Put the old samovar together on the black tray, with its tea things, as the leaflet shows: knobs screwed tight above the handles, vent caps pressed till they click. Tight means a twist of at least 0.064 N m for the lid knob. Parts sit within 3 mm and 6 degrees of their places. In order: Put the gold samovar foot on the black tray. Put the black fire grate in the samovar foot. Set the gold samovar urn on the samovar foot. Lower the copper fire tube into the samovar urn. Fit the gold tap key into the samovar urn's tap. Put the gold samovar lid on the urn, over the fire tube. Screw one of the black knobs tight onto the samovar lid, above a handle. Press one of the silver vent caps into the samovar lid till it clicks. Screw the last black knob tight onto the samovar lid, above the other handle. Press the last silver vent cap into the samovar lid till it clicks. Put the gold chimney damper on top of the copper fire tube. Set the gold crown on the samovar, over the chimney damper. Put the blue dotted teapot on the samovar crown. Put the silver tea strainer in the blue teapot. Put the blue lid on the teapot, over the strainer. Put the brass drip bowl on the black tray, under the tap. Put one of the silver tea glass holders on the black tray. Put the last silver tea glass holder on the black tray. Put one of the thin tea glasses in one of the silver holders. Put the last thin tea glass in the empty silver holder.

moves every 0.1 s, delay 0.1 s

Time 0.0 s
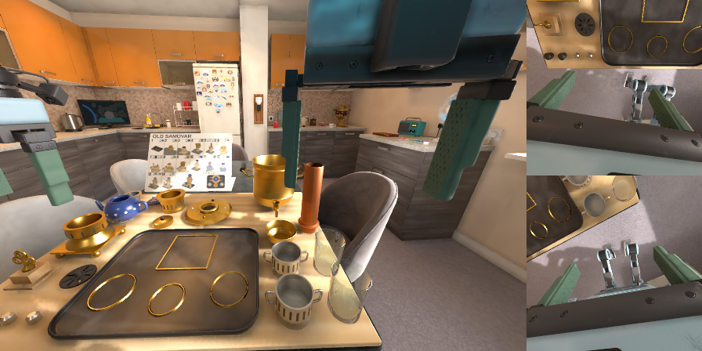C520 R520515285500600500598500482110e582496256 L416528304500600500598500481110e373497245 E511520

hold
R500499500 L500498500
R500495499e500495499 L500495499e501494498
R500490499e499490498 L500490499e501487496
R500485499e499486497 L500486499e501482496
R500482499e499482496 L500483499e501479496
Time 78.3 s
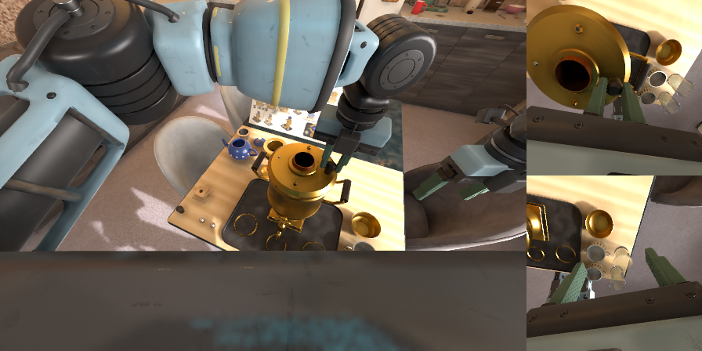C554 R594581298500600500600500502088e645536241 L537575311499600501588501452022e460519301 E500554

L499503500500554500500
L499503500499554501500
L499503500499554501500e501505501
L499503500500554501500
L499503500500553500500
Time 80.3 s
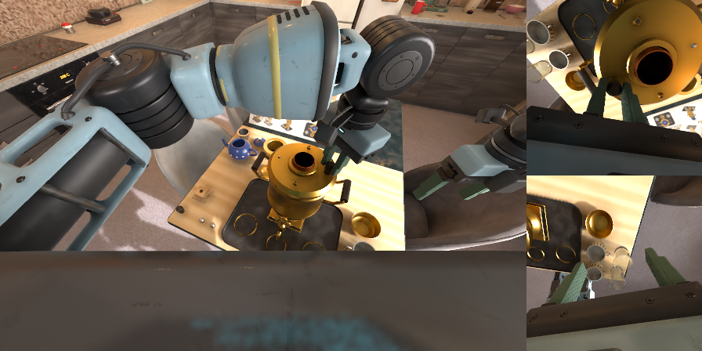C554 R594581298500600500600500502088e645536241 L536575311499600501454499589022e461530303 E500554

L500502500500500500514
L500502500500500500509
hold
hold
L500500500500496500500e500496500
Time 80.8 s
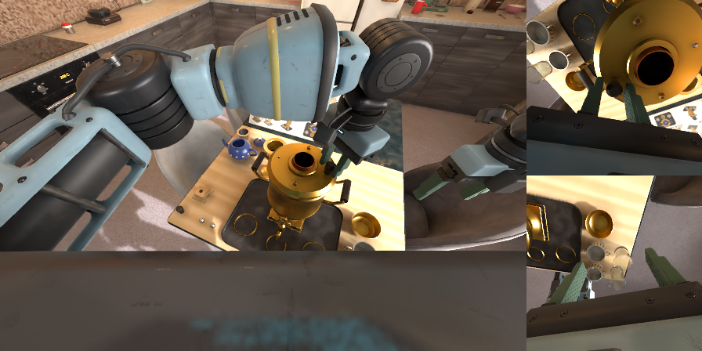C554 R594581298500600500600500502088e645536241 L536576311499600501454499589031e460530303 E500554

L499499500500489500500e499495500
L499498500500476500500
L500499500500460500500
L500501500500450500500e500496499
L500500500501447500500
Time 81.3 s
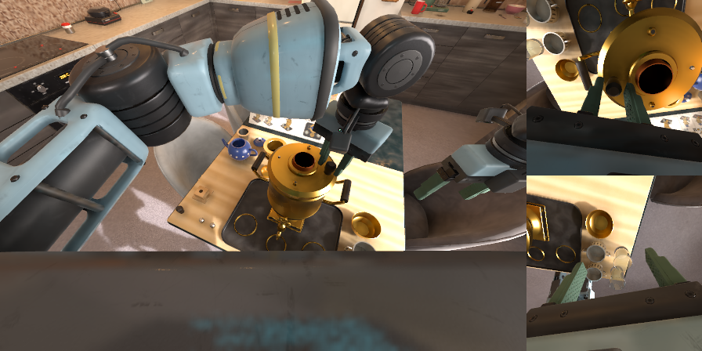C554 R594581298500600500600500502088e645536241 L536575311499600500425499566031e460529303 E500554

L500499501501447500500
L500501500500447500500e500497500
L500500500500447500500
L500500500500448500500
L500500500501447500500e500495499
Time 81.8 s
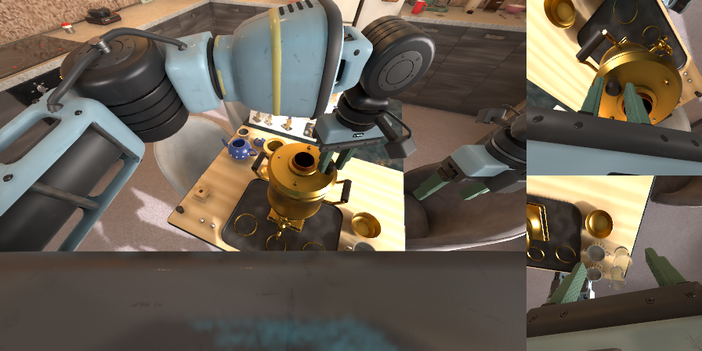C554 R594581298500600500600500502088e645536241 L536575311499600500404499471031e460526302 E500554

L500500500501447500500
L500499500500447499500e499493499
L500500500500447499500
L500500500500447500500
L500501500500447500500e501494499
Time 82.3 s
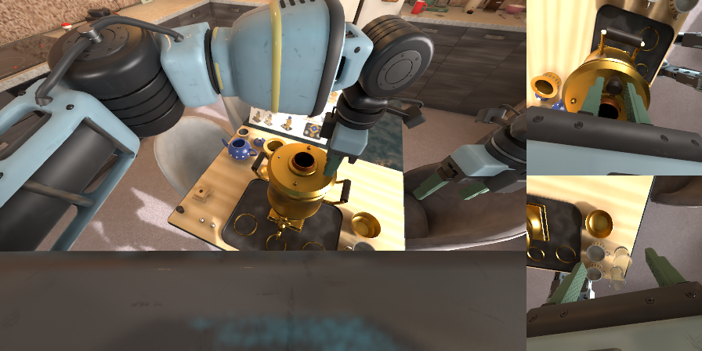C554 R594581298500600500600500502088e645536241 L536575311499600501473501404031e460524302 E500554

L500500500501447500500
L500500500501447500500
L500499500500448499500e500492498
L500500500500448499500
L500500500500447500500
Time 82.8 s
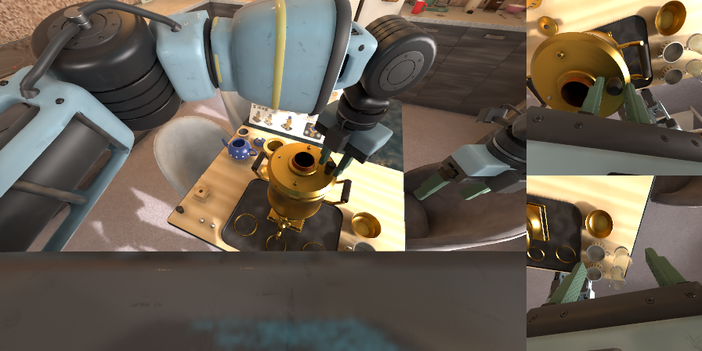C554 R594581298500600500600500502088e645536241 L536575311499600501567501426031e460520301 E500554

L500501500500447500500e501491497
L500499500500447500500
L500499500500447499500
L500500500501447499500
L500500500501447500500e501489496
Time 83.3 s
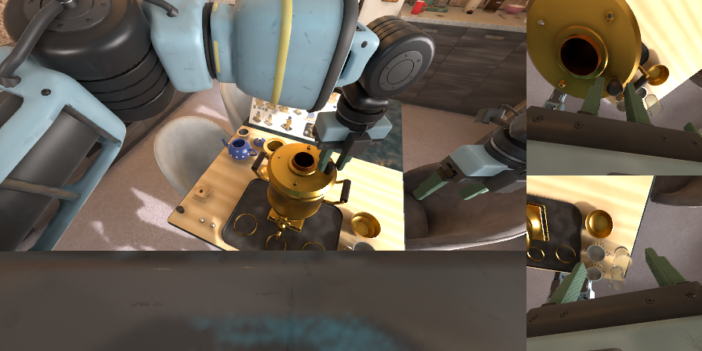C554 R594581298500600500600500502088e645536241 L536576311499600500598501518031e460517300 E500554

L500500500500447500500
L500500500500448500500
L501499500500460499500e501491496
L500500500500481499500
L500500500500495500500
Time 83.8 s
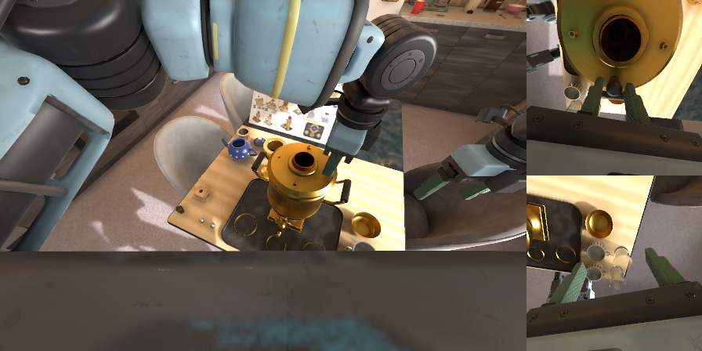C554 R594581298500600500600500502088e645536241 L536576311499600500544500590031e461512298 E500554

hold
L500500500500500500497
hold
L500500500500501500497
hold
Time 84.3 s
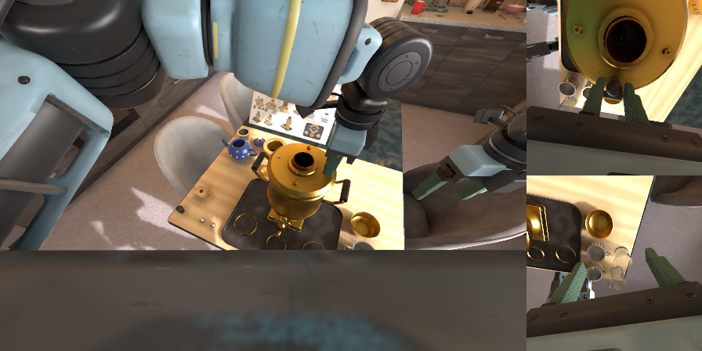C554 R594582298500600500600500502088e645536241 L536576311499600500540500592028e461511298 E500554

L500500500500500500497
hold
L500500500500500500497
hold
L500500500500504500500
L500501500500511500500
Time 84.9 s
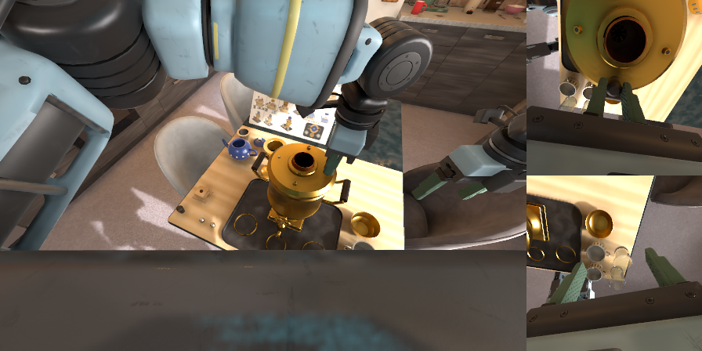C554 R594582298500600500600500502088e645536241 L536576311499600500540500592022e461512298 E500554

L500502500500525500500
L500502500500541500500
L500502500500550500500e499509504
L500502500500553501500
L500502500500554501500
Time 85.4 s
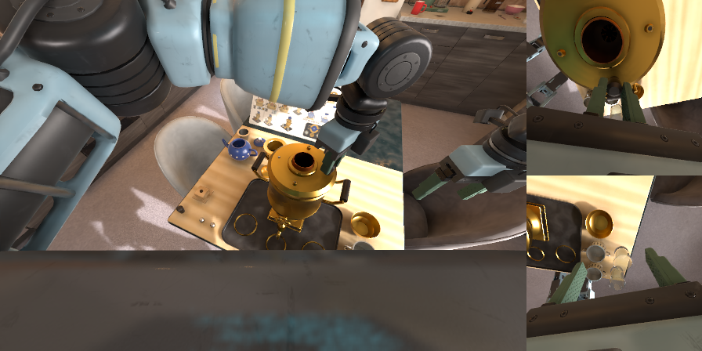C554 R594582298500600500600500502088e645536241 L536576311499600501583500555022e460515299 E500554

L499502500499554501500e499509503
L499502500499554500500
L499502500499554500500e499509503
L499502500500554501500
L499502500500554501500
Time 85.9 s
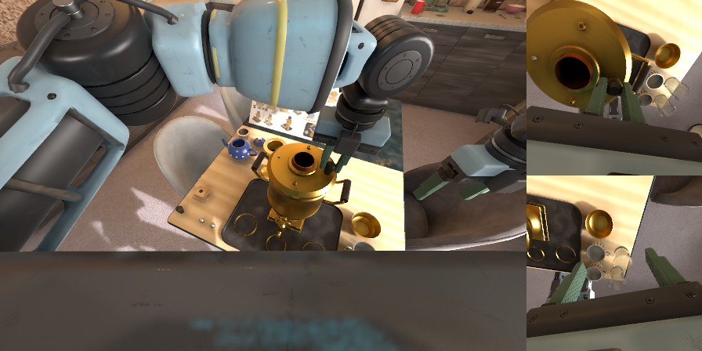C554 R594581298500600500600500502088e645536241 L536576311499600500591501458022e460519301 E500554

L499502500499554501500e500505501
L499502500499554501500
L499502500500554501500
L499502500500554500500
L499502500500554500500e499506502
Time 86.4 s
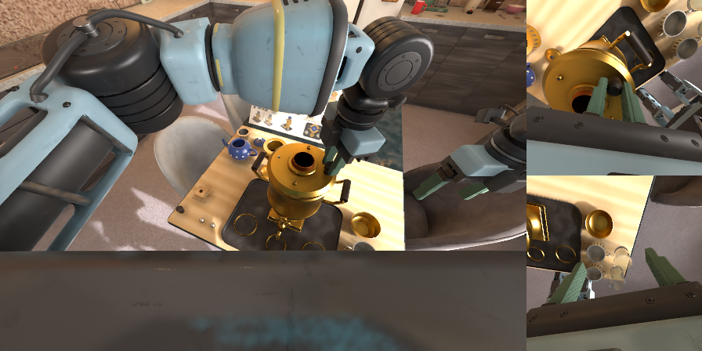C554 R594581298500600500600500502088e645536241 L536576311499600501511501401022e460523302 E500554

L499502500500554501500
L499502500500553501500e501505501
L499502500499554501500
L499502500499554501500e500503500
L499502500499554500500
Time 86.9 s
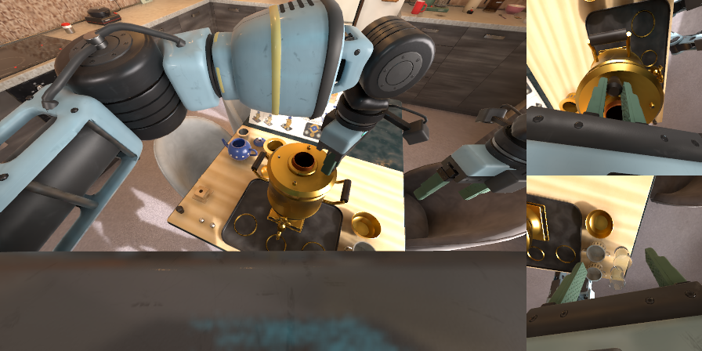C554 R594581298500600500600500502088e645536241 L536575311499600501421500439022e460526302 E500554

L499502500500554500500
L500502500500554500500
L500502500500553501500e501503500
L500502500499554501500
L500502500499554501500
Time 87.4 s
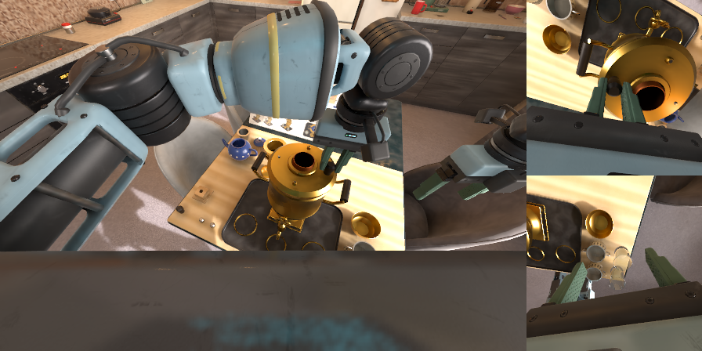C554 R594581298500600500600500502088e645536241 L536576311499600501406499535022e460528303 E500554

L500502500500554500500e499503501
L500502500500542500500
L500502500499520500500
hold
hold
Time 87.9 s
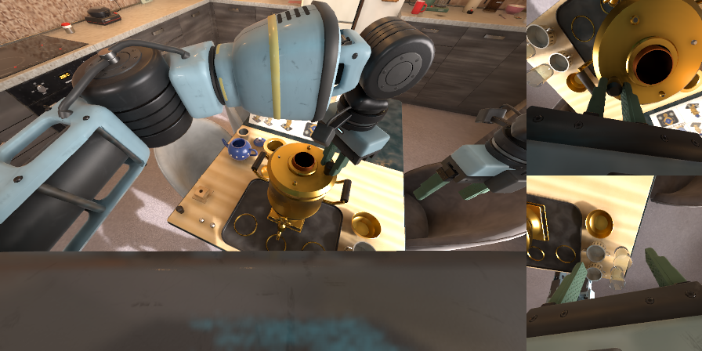C554 R594581298500600500600500502088e645536241 L536576311499600501458499591022e460529303 E500554

L500502500500500500509
hold
hold
hold
L500499500500499500500
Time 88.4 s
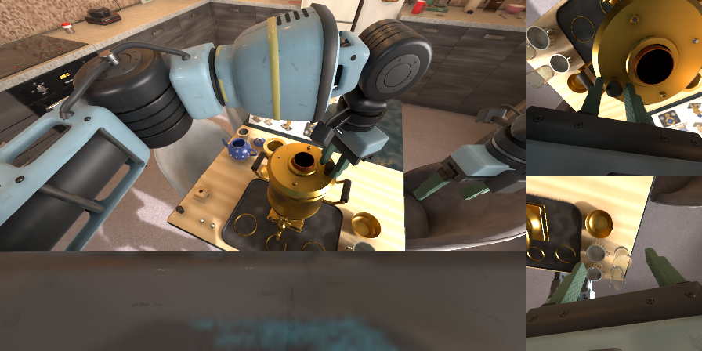C554 R594581298500600500600500502088e645536241 L536576311499600500459499591031e460530303 E500554

L500499500500492500500
L500498500500483500500
L500499500500467500500
L500500500501453500500e500495499
L500500500501448500500
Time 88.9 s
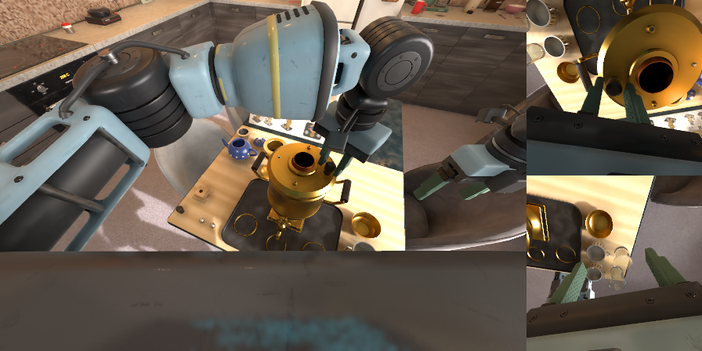C554 R594581298500600500600500502088e645536241 L536576311499600500428499569031e460530303 E500554

L500500500500447500500
L500501500500446500500e499497500
L500500500501447500500
L500499500501447500500e499493499
L500499500500446499500
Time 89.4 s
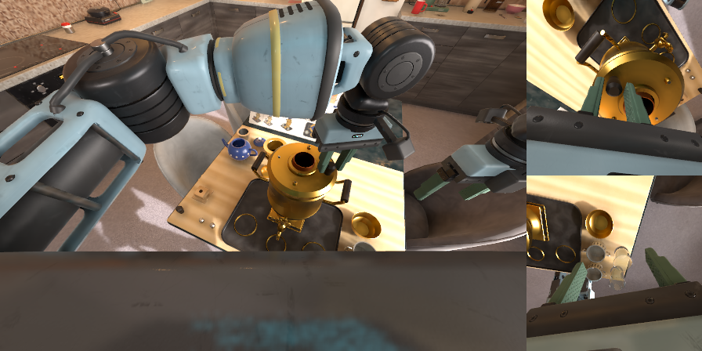C554 R594581298500600500600500502088e645536241 L536576311499600501403499476031e460527302 E500554

L500500501500446499500
L500501500500447500500e500495499
L500500500500447500500
L500499500501447500500
L500500500500446500500e500492498
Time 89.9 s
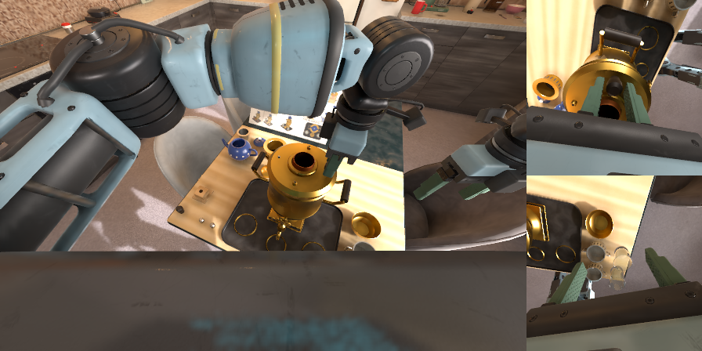C554 R594581298500600500600500502088e645536241 L536576311499600501470500405031e460524302 E500554

L500500500500446500500
L500500500500447500500
L500501500500447500500
L500499500501446500500e500492498
L500499500501446499500
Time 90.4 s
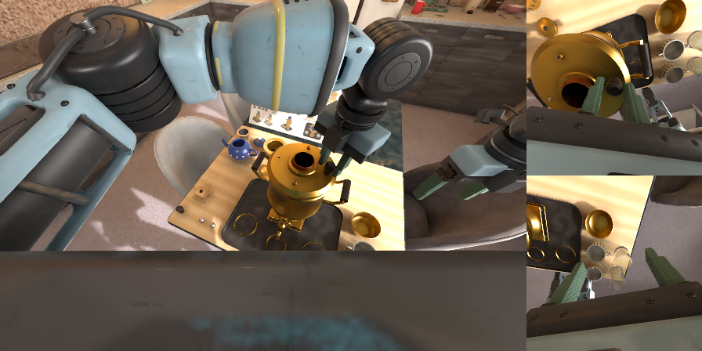C554 R594581298500600500600500502088e645536241 L536576311499600500566501425031e460522301 E500554

L500500500500447499500e500491498
L500500500500447500500
L500500500500446500500
L501500500500446499500e500491497
L500499500501447499500
